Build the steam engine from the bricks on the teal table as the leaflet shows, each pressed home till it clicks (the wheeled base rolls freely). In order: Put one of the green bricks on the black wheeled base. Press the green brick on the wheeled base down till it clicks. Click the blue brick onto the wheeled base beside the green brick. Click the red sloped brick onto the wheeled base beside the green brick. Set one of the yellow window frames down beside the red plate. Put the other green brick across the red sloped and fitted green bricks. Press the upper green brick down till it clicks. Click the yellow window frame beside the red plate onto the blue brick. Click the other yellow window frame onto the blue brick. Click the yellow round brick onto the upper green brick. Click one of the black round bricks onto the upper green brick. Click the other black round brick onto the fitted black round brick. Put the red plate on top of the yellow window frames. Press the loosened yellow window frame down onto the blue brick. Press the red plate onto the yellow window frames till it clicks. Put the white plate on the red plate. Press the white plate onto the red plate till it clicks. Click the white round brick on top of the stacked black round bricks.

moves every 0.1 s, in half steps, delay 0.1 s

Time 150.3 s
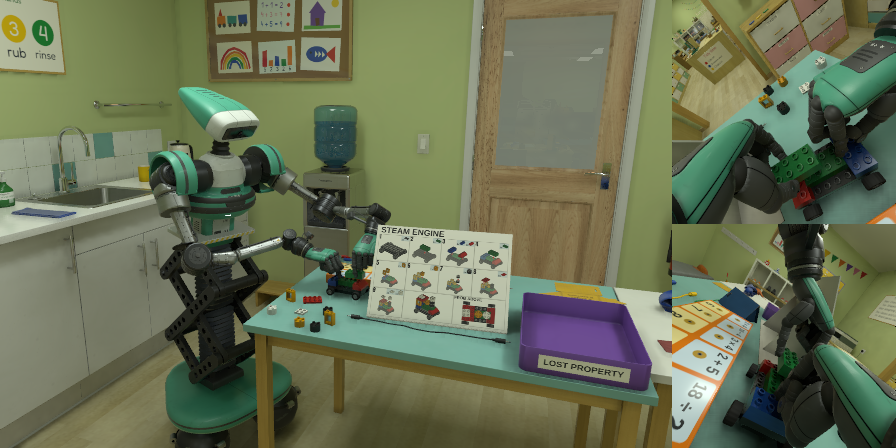C513 R503648679549586487577451460000t521543580i518545624m506544574r490540566l478539560e385626656 L520642671492600504544500590014t516473624i515433625m507455563r490457556l478458551e491603757

R500522496i500494498
Ri500495498
hold
hold
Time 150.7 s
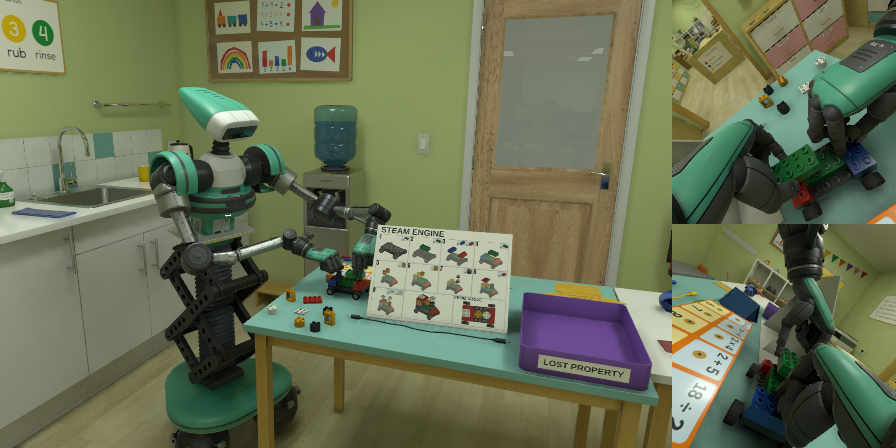C513 R503648679548587487577451460000t521544580i517546624m506544574r490540566l478539560e385626656 L520642671492600504544500590014t516473624i515433625m507455563r490457556l478458551e491603757

R499516497
R499506497
R499496497
R500484496
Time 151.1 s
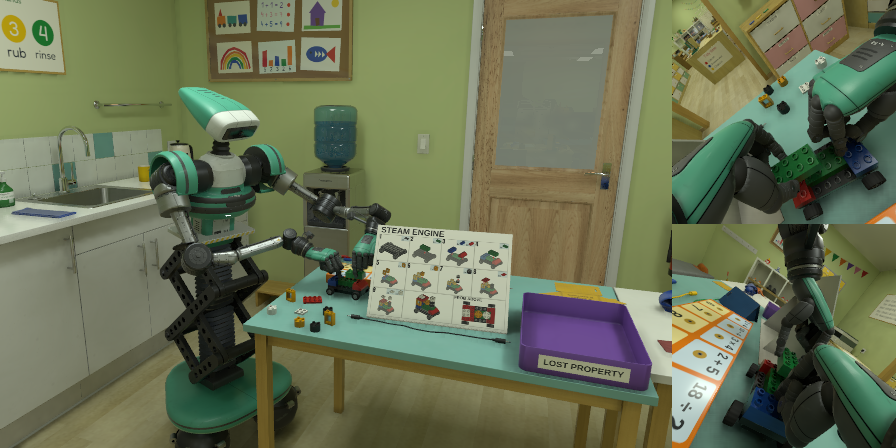C513 R503648680548587487578452459000t521544580i518545623m506544574r490540566l478539560e385626656 L520642671492600504544500590014t516473624i515433625m507455563r490457556l478458551e491603757

R499468495505502503500i499500500
R491456492512504507500i499502501
R468462484520506509500i499504501e489496480 L493500505500502500500
R445474468525508512500i500502501 L488502509499504502500
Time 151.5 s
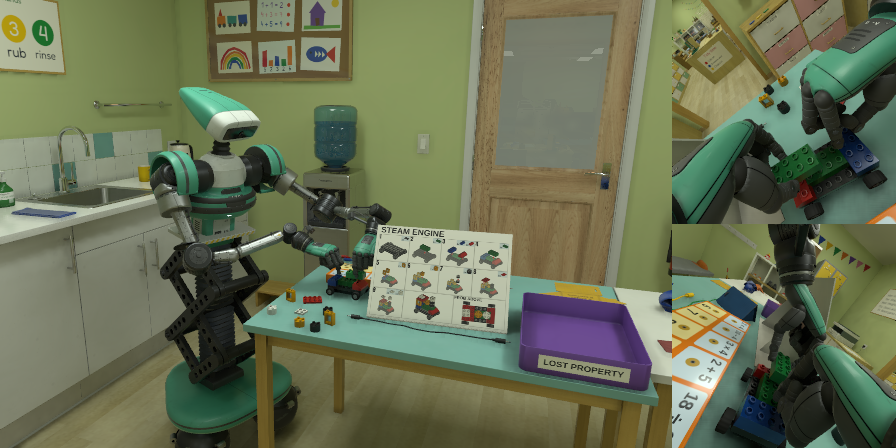C513 R502643678545589490578456456000t521543580i518544623m506544574r490540566l478539560e386626655 L520642671492600504544500590014t516473624i515433625m507455563r490457556l478458551e491603757

R426490457529510514500 L484504512501506503500
R415500451529510514500 L485504510501506503500
R411510450529508514500i499502501e421502465
R411514450530508513500e416496465 L496500502
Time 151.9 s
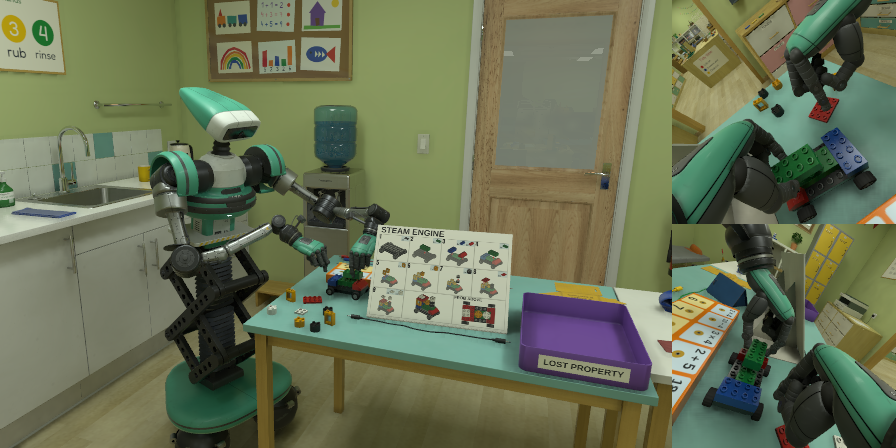C513 R488640671536593505578472444000t521544580i518546624m506544574r490540566l478539560e376627649 L518643673491599504547501588014t516473624i515433625m507455563r490457556l478458551e491604759

R411516450530510513500e412494468
R415518451529510510500e414490473 Lt502462483i508540479
R427512458527508509500
R445506468521506508500
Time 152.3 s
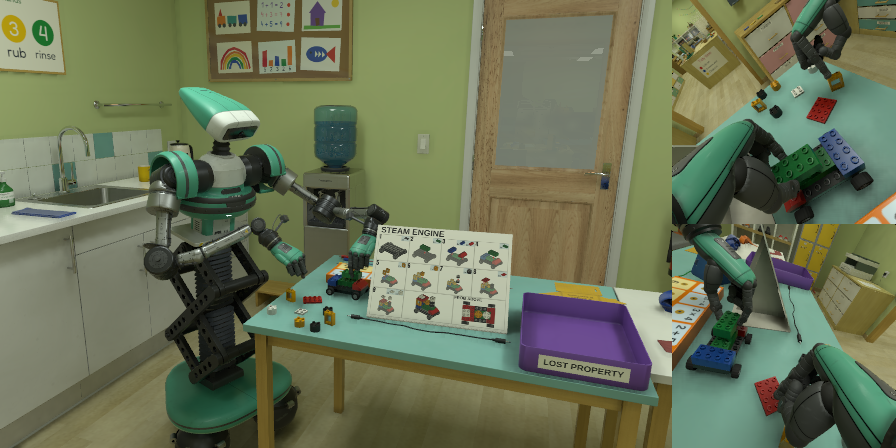C513 R468643661529592525575494434000t521544580i517546624m506544574r490540566l478539560e354625642 L517643673490599504548501588014t515473624i515433625m507455563r490457556l478458551e490604759

R468502484513504505500
hold
hold
Lt507462483
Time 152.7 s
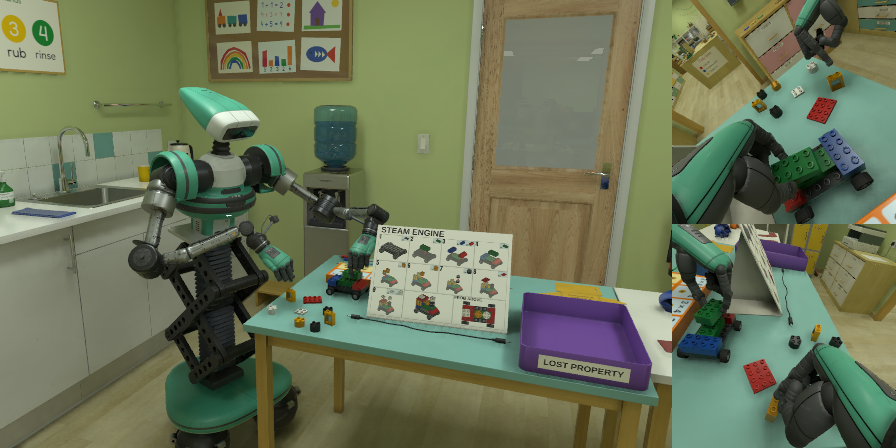C513 R462643658527591532574501432000t521544580i517546624m506544574r490540566l478539560e350624641 L517643673490599504548501588014t512473624i515433625m507455563r490457556l478458551e490604759

L500500500
hold
hold
L499498502
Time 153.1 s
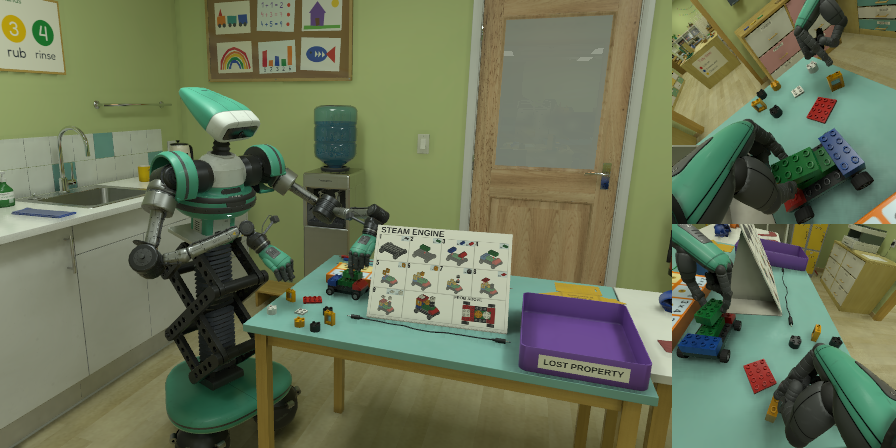C513 R462643658527591531574501432000t521544580i517546624m506544574r490540566l478539560e350624641 L517643673490599504548501588014t512473624i515433625m507455563r490457556l478458551e490604759

hold
Lt508462483
hold
hold
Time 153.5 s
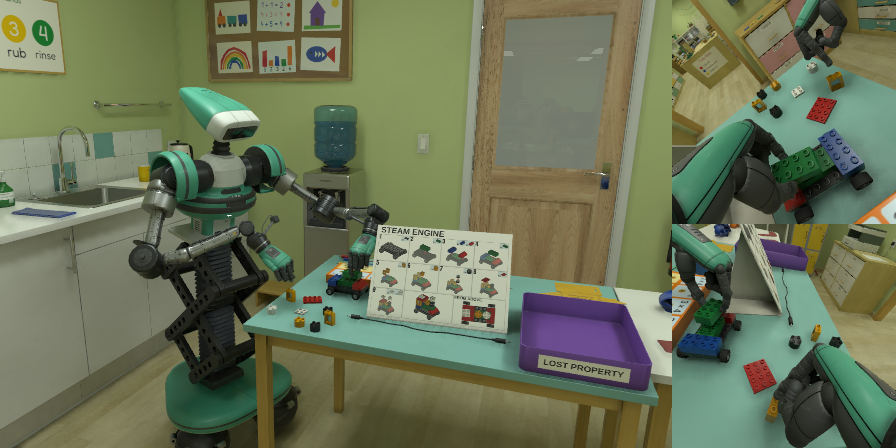C513 R462643658527591531574501432000t521544580i517546624m506544574r490540566l478539560e350624641 L517642673490599504548501588014t513473624i515433625m507455563r490457556l478458551e490604759

L500500500500494500500t506467487i506535484
L498502499501486503500t505470489i505532486e501500514
L498502499501482503500t505473490i505529488
L500504500501484503500t503475491i504527489
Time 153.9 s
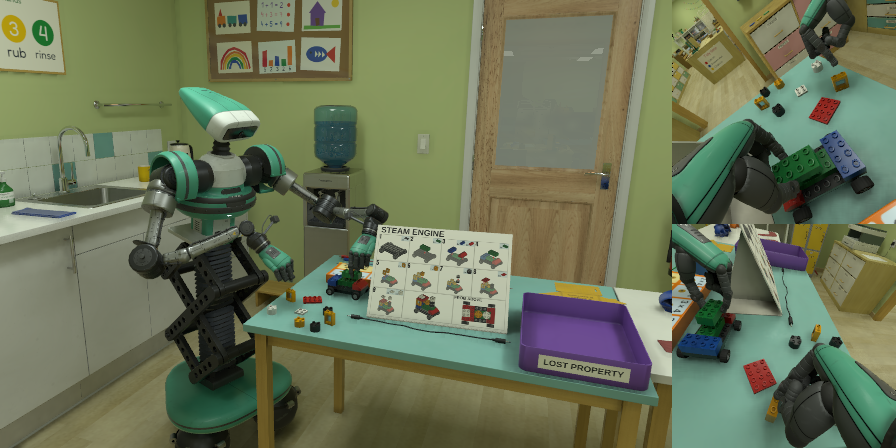C513 R462643658527591531574501432000t521544580i517546624m506544574r490540566l478539560e350624641 L517643673489599504540501592014t516474624i515434625m507455563r490457556l478458551e491605762

L499506502502490501500t503476492i505526490
L500506500t501477493i504525491
L500504500t501477493i503524491
Lt501478494i503523492
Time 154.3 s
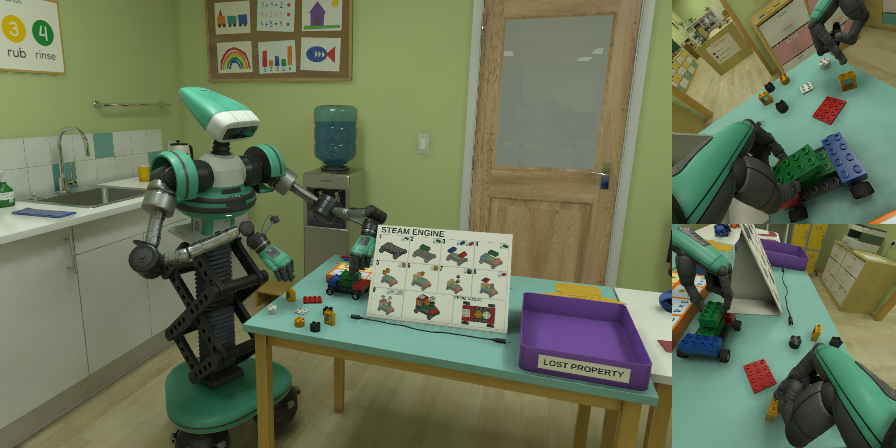C513 R462643658527591531574501432000t521544580i517546624m506544574r490540566l478539560e350624641 L517644673488599504536501593015t516474624i515434625m507455563r490457556l478458551e490605762

hold
Li504522492
hold
L500500500500506500500i504521493
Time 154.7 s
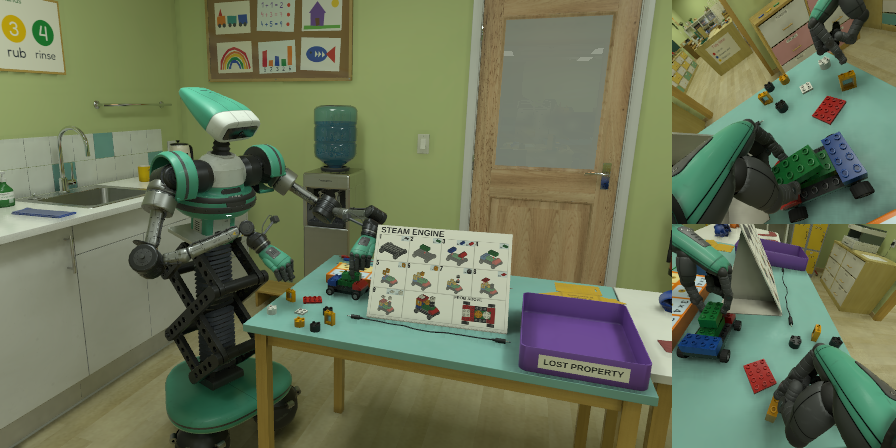C513 R462643658527591531574501432000t521544580i517546624m506544574r490540566l478539560e350624641 L517644673488599504536501593015t516475625i515434625m507455563r490457556l478458551e490605762

L501500498499514497500
L501500498499516497500
L501500498499516497500
hold
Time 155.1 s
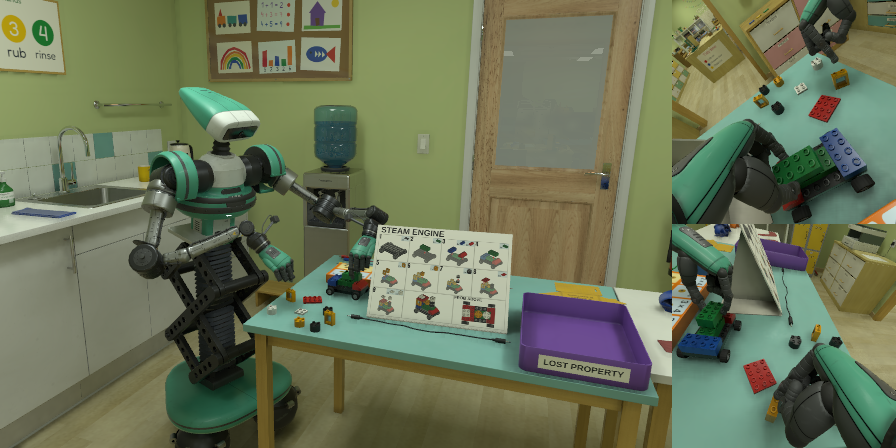C513 R462644658527591531574501432000t521544580i517546624m506544574r490540566l478539560e350624641 L517644673490599505546500589015t515475625i516434625m507455563r490457556l478458551e491604760

hold
hold
L498500499501498498500
L499500497500494496500
L499500497
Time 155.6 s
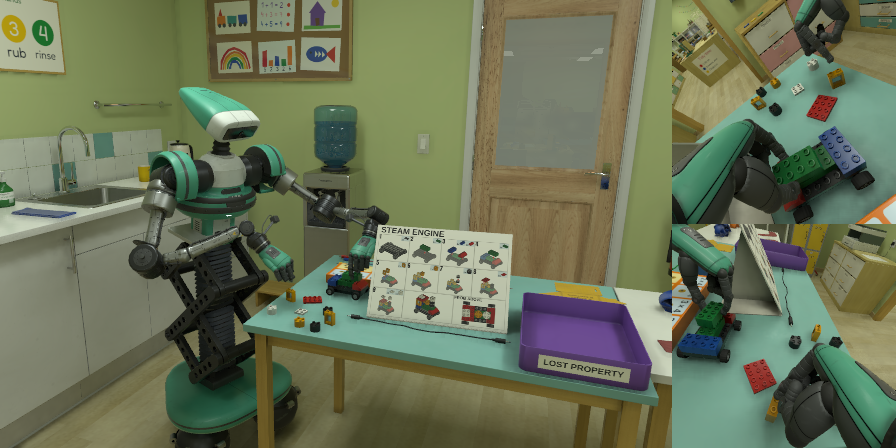C513 R462643658527591531574501432000t521544580i517546624m506544574r490540566l478539560e350624641 L517644673491599505546500589015t515475625i516434625m507455563r490457556l478458551e491604759

hold
L500504500
L500508500
L500508500
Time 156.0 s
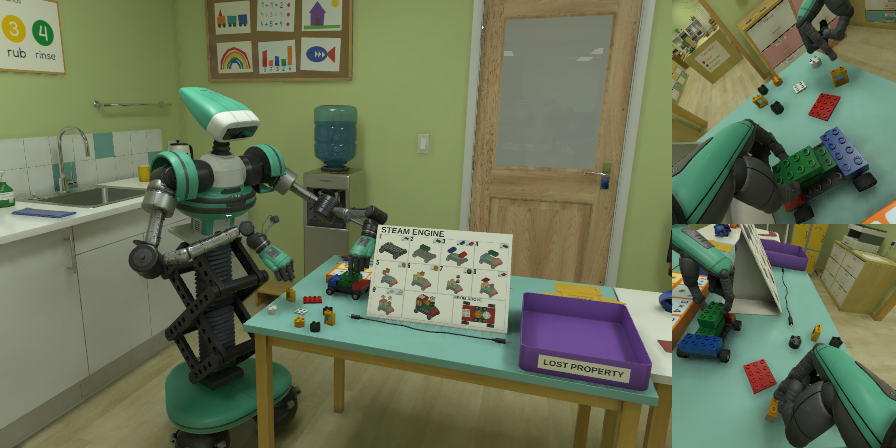C513 R462643658527591531574501432000t521544580i517546624m506544574r490540566l478539560e350624641 L517645672492600504544499590015t515475625i516434625m507455563r490457556l478458551e491604760

Lt503478494
hold
hold
R501500498
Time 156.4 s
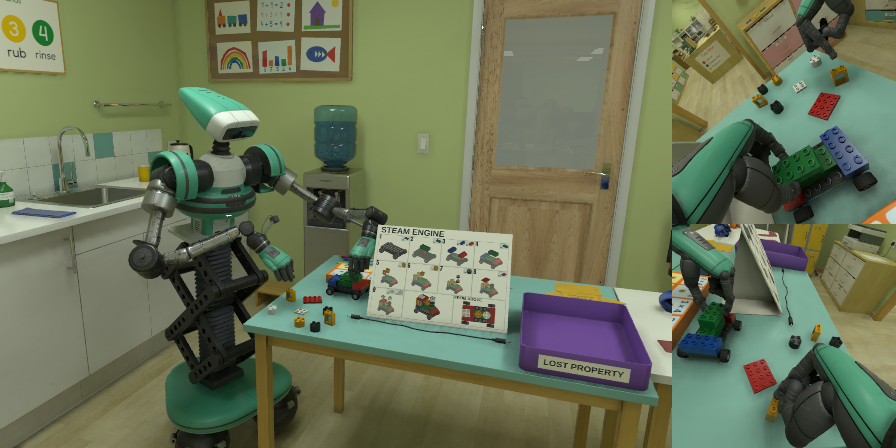C513 R462643658527591531574501432000t521544580i517546624m506544574r490540566l478539560e350624641 L517645672493600504544499590015t516475625i516434625m507455563r490457556l478458551e490605760

hold
L497502501
L497498501
L500494500500498500500
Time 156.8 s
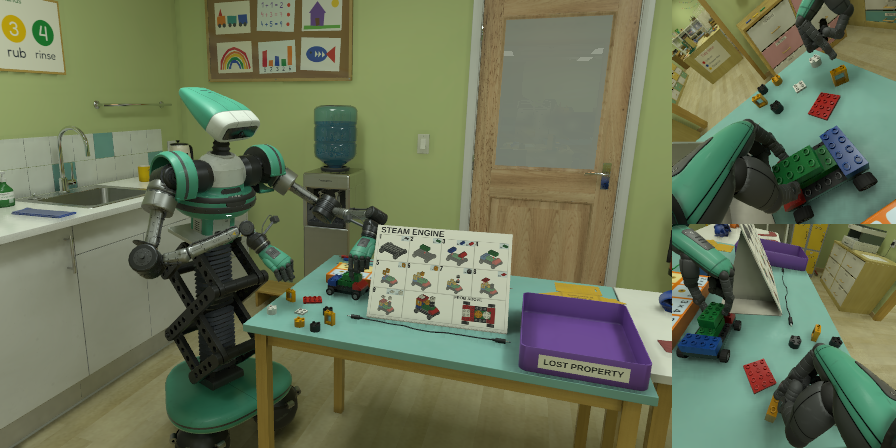C513 R462644658527591531574501432000t521544580i517546624m506544574r490540566l478539560e350624640 L517645672493600504545499590015t516475625i516434625m507455563r490457556l478458551e490605760

L499494502500496500500
L499496502500494500500
hold
hold
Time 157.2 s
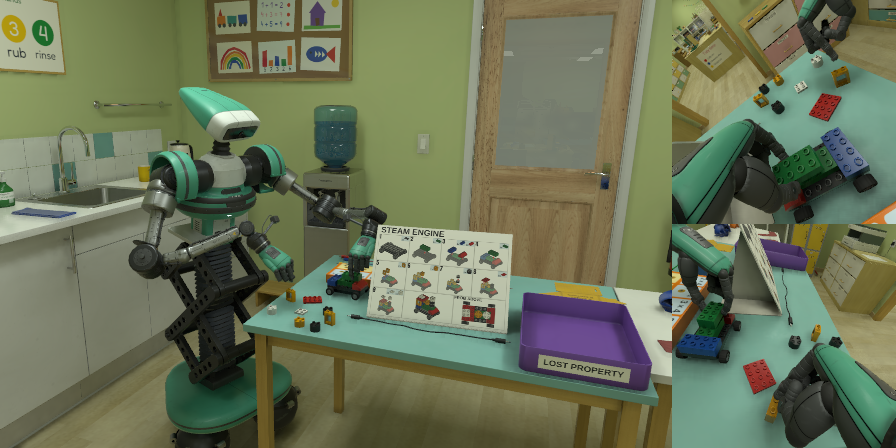C513 R462644658527591531574501432000t521544580i517546624m506544574r490540566l478539560e350624640 L517644673492600505542499591015t516475625i516434625m507455563r490457556l478458551e490605761

L499500502
L499500502499502502500
hold
L500500500
L500504500
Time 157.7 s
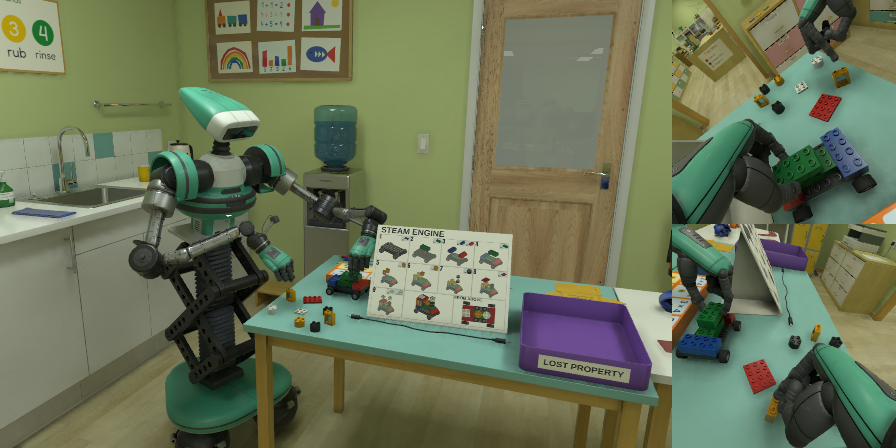C513 R462644658527591531574501432000t521544580i517546624m506544574r490540566l478539560e350624640 L517644673492600504542500591015t516475625i516434625m507455563r490457556l478458551e490605761

L500510500
hold
hold
hold
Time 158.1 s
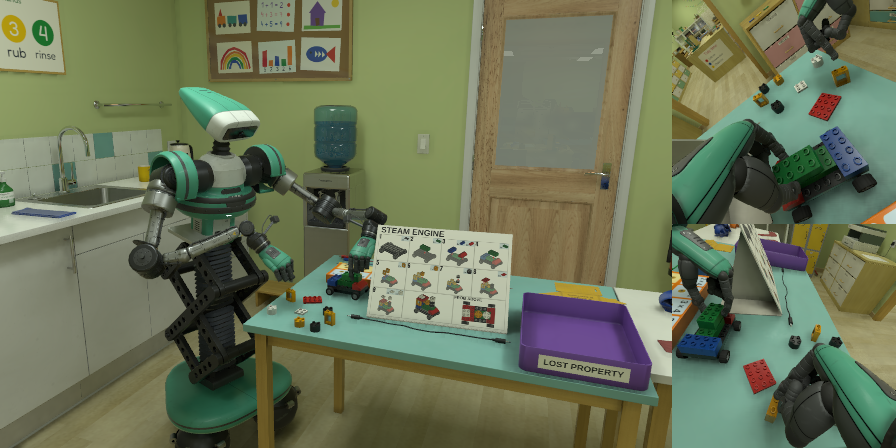C513 R462643658527591531574501432000t521544580i517546624m506544574r490540566l478539560e350624640 L517645673492600504542500591015t516475625i517434625m507455563r490457556l478458551e490605761

R500500500
Lt502484496i501515495
Lt501495499i500504499
L500502500t500501500i500499500
